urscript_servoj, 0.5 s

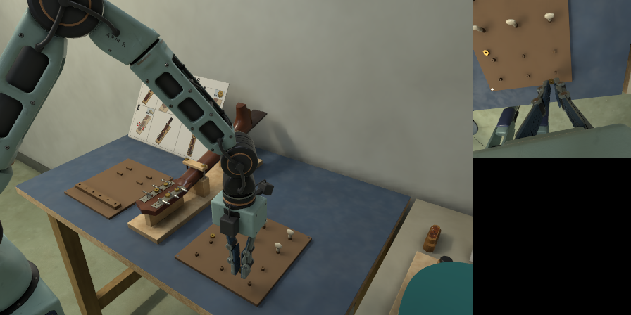R joints 10 33 -21 113 19 36 -57, 427 -205 63, 0 0 -100, 24 -97 0, 11. Torso joints 406. Base. Camera -5 -602 672, 64 59 -50, 67 -74 -2
servoj([0.1807, 0.5809, -0.3612, 1.9802, 0.3357, 0.6344, -0.9985])
rq_move(234)
set_torso([0.406])
set_base([0.000, 0.000, 0.0000])

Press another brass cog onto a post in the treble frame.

servoj([-0.1201, 0.4074, -0.4076, 2.0883, 0.2539, 0.6907, -0.6405])
rq_move(255)
set_base([0.000, 0.000, -0.0001])
